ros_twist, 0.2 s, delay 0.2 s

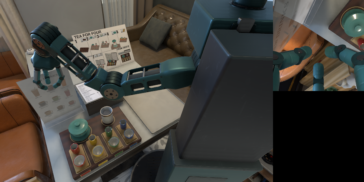R 130 597 296, -11 20 -97, -78 -62 -3, 25, tips 0 -21 153, 18 10 153, -18 10 153. Base. Camera -340 218 726, 72 2 -69, 4 -100 2

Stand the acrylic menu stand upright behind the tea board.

twist: {linear: {x: 0.116, y: 0.078, z: 0.017}, angular: {x: 0.00, y: 0.00, z: 0.00}}
gripper: {position: 0.026}
thumb: {thumb_x: 0.000, thumb_y: 0.000, thumb_z: 0.000}
index: {index_x: 0.000, index_y: 0.000, index_z: 0.000}
middle: {middle_x: 0.000, middle_y: 0.000, middle_z: 0.000}
cmd_vel: {linear: {x: 0.000, y: 0.000}, angular: {z: 0.00}}
